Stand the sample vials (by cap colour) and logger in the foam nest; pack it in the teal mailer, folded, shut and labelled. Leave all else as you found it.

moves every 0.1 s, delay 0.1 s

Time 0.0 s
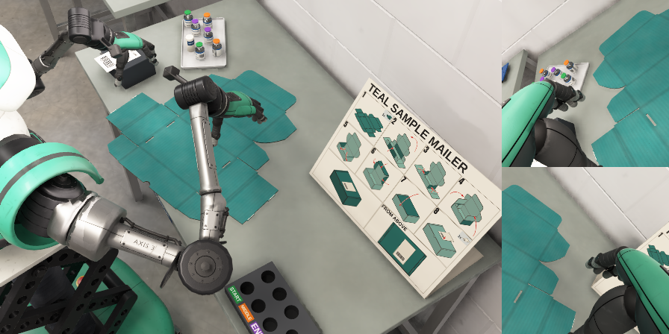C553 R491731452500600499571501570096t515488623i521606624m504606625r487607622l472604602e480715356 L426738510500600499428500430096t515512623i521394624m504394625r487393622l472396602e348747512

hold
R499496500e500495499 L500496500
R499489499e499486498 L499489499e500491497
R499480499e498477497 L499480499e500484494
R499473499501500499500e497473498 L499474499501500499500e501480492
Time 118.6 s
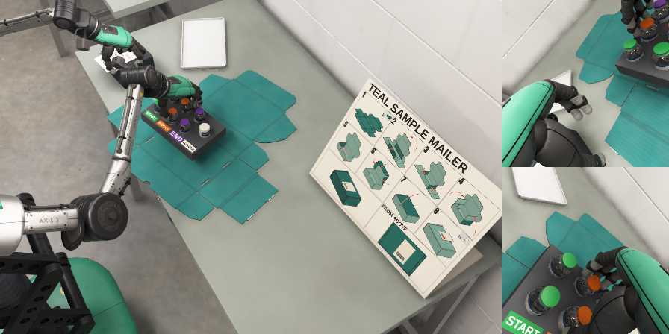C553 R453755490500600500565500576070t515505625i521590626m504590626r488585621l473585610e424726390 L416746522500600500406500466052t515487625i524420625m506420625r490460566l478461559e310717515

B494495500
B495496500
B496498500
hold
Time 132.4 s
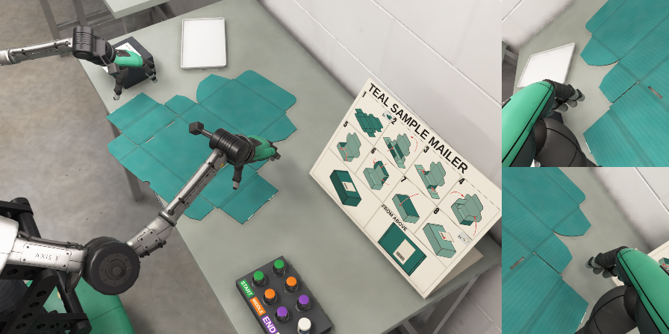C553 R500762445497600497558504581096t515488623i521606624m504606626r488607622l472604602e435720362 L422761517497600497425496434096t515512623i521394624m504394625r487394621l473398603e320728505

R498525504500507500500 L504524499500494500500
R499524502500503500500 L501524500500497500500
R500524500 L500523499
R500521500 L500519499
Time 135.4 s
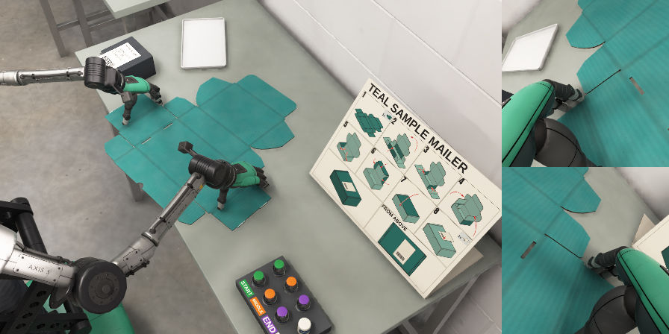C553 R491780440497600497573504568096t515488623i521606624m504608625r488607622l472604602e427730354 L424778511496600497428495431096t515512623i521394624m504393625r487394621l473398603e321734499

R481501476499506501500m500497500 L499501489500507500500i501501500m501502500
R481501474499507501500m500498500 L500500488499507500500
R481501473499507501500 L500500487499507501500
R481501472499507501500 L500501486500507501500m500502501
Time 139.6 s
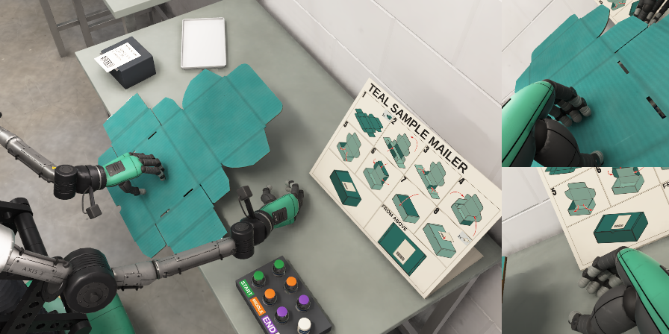C553 R517774440492548587599494512032t515524624i521570625m504570626r488571622l473573609e423734360 L437777448543587524425549456047t514484624i521422625m503422625r487422621l473420609e328746478

R502501500 Lt504497500
L502505503i499500500
hold
hold
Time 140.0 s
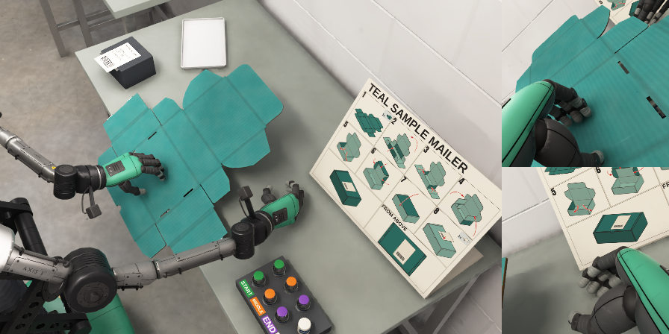C553 R517774440492548587599494512032t515524624i521570625m504570626r488571622l473573609e423734360 L437777448543587524425549457047t514484624i521423626m504422626r487422621l473420609e328746478

hold
R495501512500499500500 Lt504497500
R488501524500497500500
R485501530500496500500
R486501529499496500500 Lm500501500
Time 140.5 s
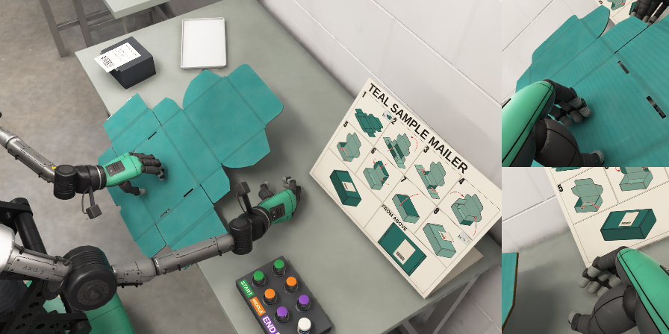C553 R515774445491548587599494514032t515524624i521570625m504570626r488571622l473573609e423734362 L437777448543587524425549457047t514484624i520422626m504422626r487422621l473420609e328746478

R486501529499496501500 Lt505497501
R486501528500496500500
R486501528500496500500 Lt505497500i501500500
R486501527500496500500 Lm499500500
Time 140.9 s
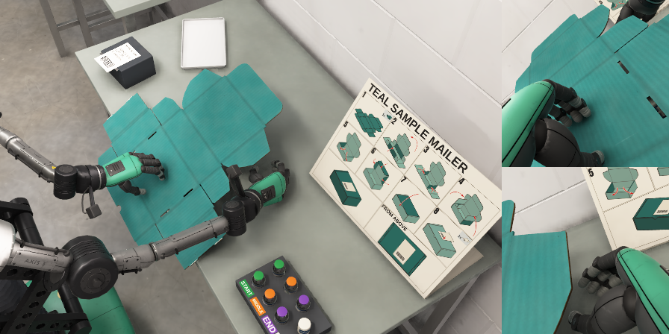C553 R508774457485548586598494520032t515524624i521570625m504570626r488571622l473573609e422734368 L437777448543587524425549457047t514484625i520423625m504422625r487422621l473420609e328746478

R492500517
R498501506
hold
hold
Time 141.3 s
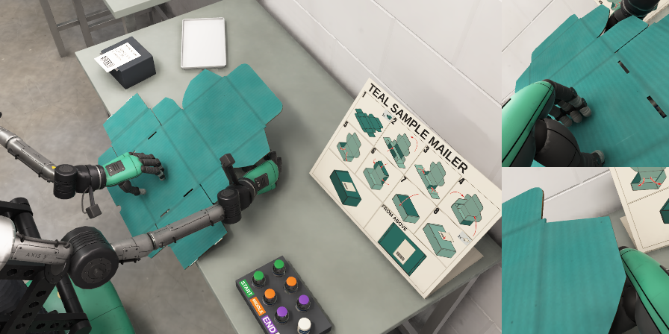C553 R504774464482548586597493523032t515524624i521570625m504570626r488571622l473573609e421733372 L437777448543587524425549457047t515484624i521422625m504422625r487422621l473420609e328746478

L504505504496499506500
L505505505493499513500
L506506505491499516500
L506507505491499516500i499500500
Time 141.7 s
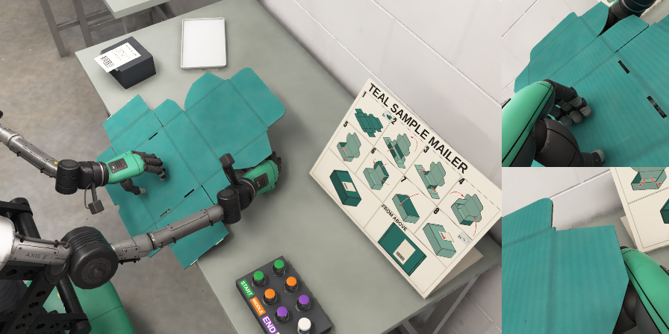C553 R504774464482548586597493524032t515524624i521570625m504570626r488571622l473573609e421733372 L437777448535591520421541454047t515484624i522422625m504422625r487422621l473420609e330746478

R501500500 L505507505491499516500
R501499500 L504508505491499517500m501499500
R501498500 L503509505490499517500t501499500e518495499
R501497500 L502510505491499517500t499500500
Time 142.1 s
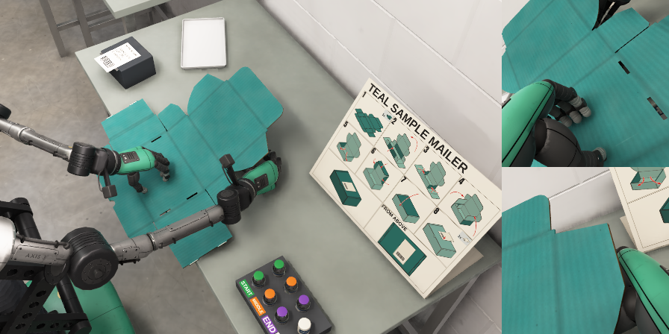C553 R504774464482548586597493523032t515524624i521570625m504570626r488571622l473573609e421733372 L439777449515599507415517450044t519482624i521424625m503423625r487422621l473420609e336745477

R500494500 L501514504493499515500t498501500i500498501
R498493500499499501500t501500500 L500518503494500512500t497501500i500497501
R499495500 L497519502496500508500t497501500m500498501
hold
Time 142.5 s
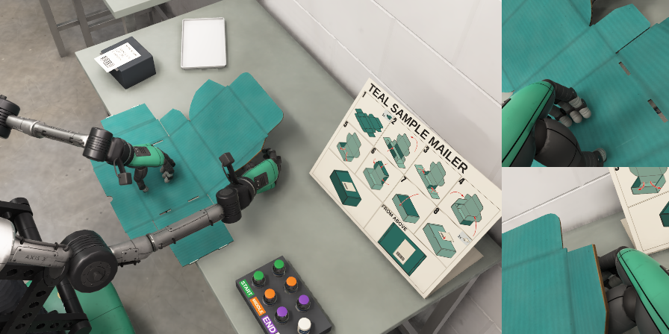C553 R503771463482548586597494524031t514524624i521570625m504570626r488571622l473573609e421734370 L440778449499600497414498450043t517483624i520425624m504424624r487422621l473420609e342743476

Lt499501500i501494502m500497502
Rt502499500 Li501493502m500497502
R501499501e502501494 Lm500496502
R495489497500500500500e499505483 Li501492502
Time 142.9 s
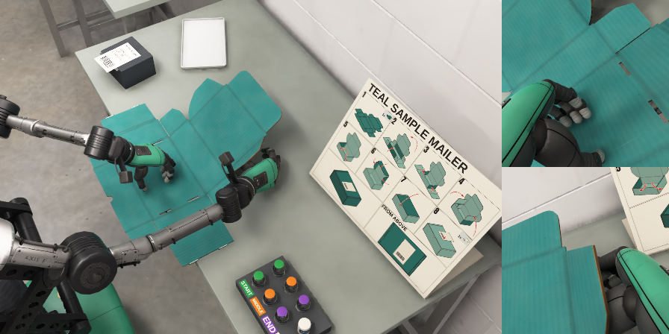C553 R503771463481548586597494525031t514524624i521570625m504570626r488571622l473573609e421734370 L440778449499600497414497449044t516484624i521426624m504424624r487422621l473420609e342743476

R488479494500499500500t503500500 L496519501i501491502m499495503
R483476491
R479480489499499501500 Li501490502
R477484488498498501500 Li501489501m499494502
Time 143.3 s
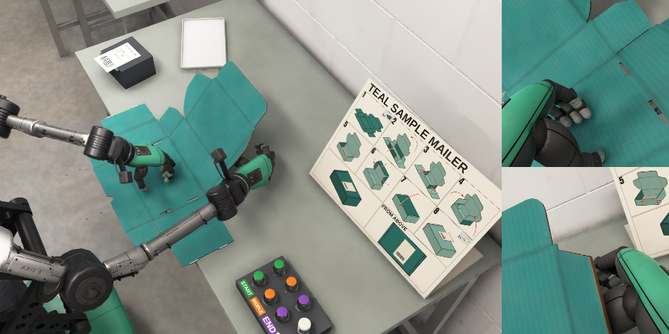C553 R498763461481548586596493526031t515524624i521570625m504570626r488571622l473573609e419737360 L440777449499600497414498449044t515484624i520425625m504424625r487422621l473420609e342743476

R475487487498496502500
R474492486497495503500 Li502488501
R473496486495494504500 Lm500494503
R473501487494492504500t501498500 Li502488502
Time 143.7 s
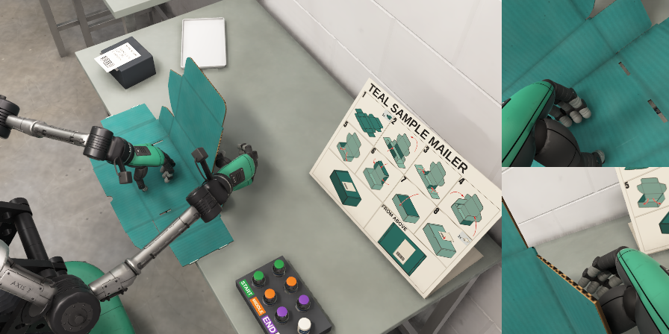C553 R487757454476549583595496530031t516525624i521570625m504570626r488571622l473573609e415740349 L440777449499600497414498449045t515484624i520425625m504423625r487422621l473420609e342743476

R474505487494491505500 Li502487502
R475507488494491505500 Li502487501m499494503
R477508489494492504500t499498501
R481508490495494502500t499497501 Li502486500m499494502
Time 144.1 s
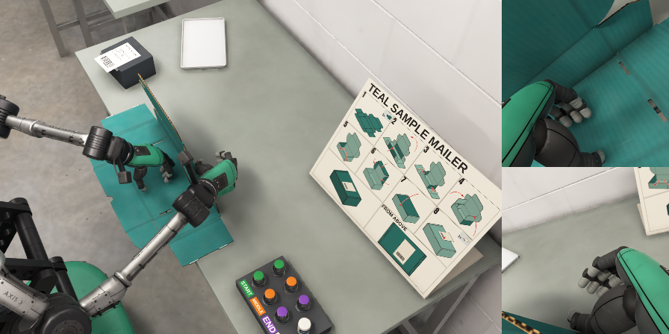C553 R474758448463554576591505541030t517525624i521570625m504570626r488571622l473573609e413739340 L439777449499600497414498449046t515484624i521424626m504423625r487422621l473420609e342743476

R485507491496496501500t499497501
R492505495498498500500t499497500
Rt498498500 Li503486501
Li503486501
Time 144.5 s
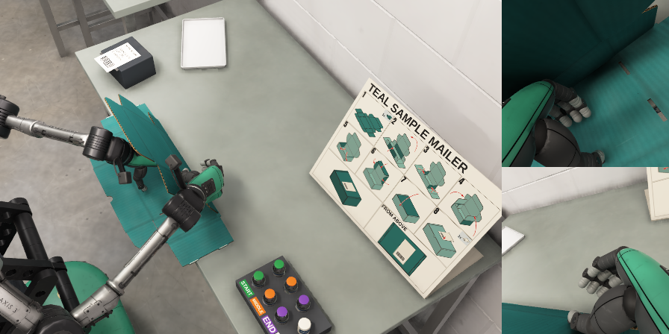C553 R466760444458558570588508546031t516524625i521570625m504570626r488571622l473573609e411739335 L439777449499600497414498449046t515484624i521424625m504422625r487422621l473420609e342743476

Li503485501
R504501502t499496500i500502500m500502500r500502500l500502500 Lm498494503
R515500507502503499500t499489500i500507501m500507500r500507500l500507500
R527498513505506499500t499485499i500510500m500510500r500510500l500510500
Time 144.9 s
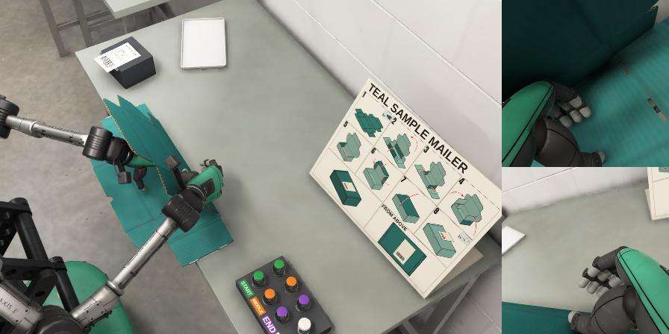C553 R466760444458558570588508546033t515523625i521571625m504571626r488571622l473573609e411739335 L439777449499600497414498449046t515484624i521423625m504422625r487422621l473420609e342743476

R533499517507508498500t499487499m500507500l500507500
R534502517507509496500t499491499 Li503485500
R534507517506510495500
R534510516506511495500t499498500
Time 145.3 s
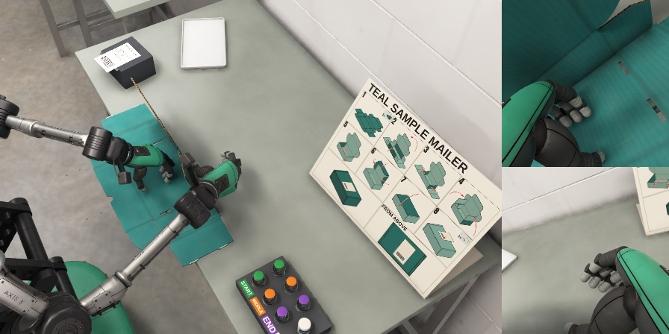C553 R478759450467553579593501538057t515508624i521580625m504580626r488581622l473582609e413740343 L439777449499600497414498450047t515484624i521423625m504422625r487422621l473420609e342743476

R533515514505509497500t500501500
R533519509503507498500t500502500 Lm499495503
R533518500501506499500t500504500 Li502487500
R532516489500506500500t500504500 Li501488500
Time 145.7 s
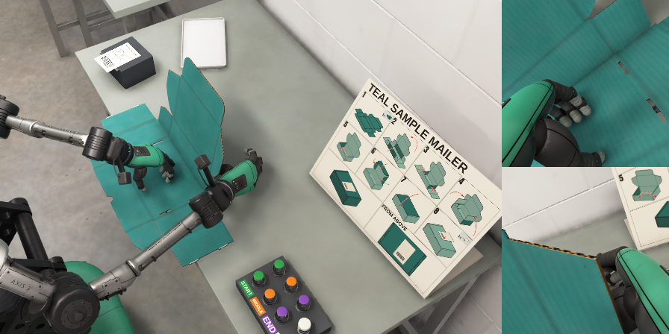C553 R491764455479548585596494527058t514508624i521581625m504580626r488581622l473583609e415740353 L439777448499600497414498450048t515484624i522421625m504422625r487422621l473420609e342743476

R532510473500506500500t500504500
R530505460499507500500
R525502456498506500500 Li500489501
R518501460497503499500
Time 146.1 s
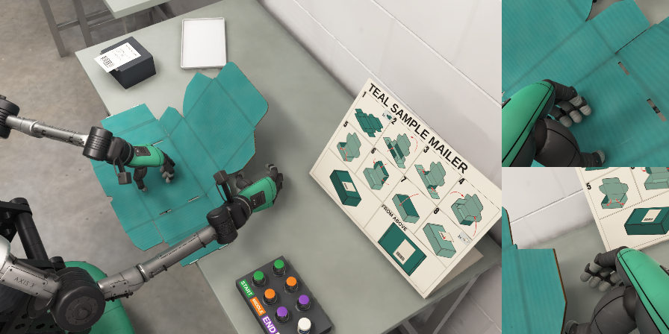C553 R504767445487548587598494518053t514512624i521581625m504580626r488581622l473583609e418738352 L440777449499600497414498450048t515484624i522421625m504422625r487422621l473420609e342743476

R504500469493497496500 Lm500494503
R491497479490491494500 Li500490500
R483497484488489494500
R482497485487488494500
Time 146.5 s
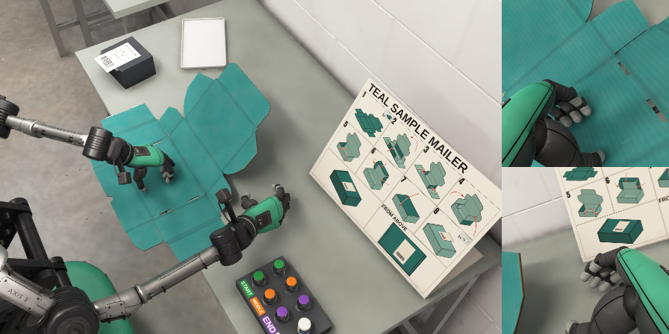C553 R505767430487557581597490522053t514513624i521581625m504580626r488581622l473583609e417737341 L440777448499600497414498450048t515484624i522421626m503422625r487422621l473420609e342743476

R481497485487488494500 Li499491500
R481497485487487494500
R481497485487487494500 Lm501494503
R481497485487488494500
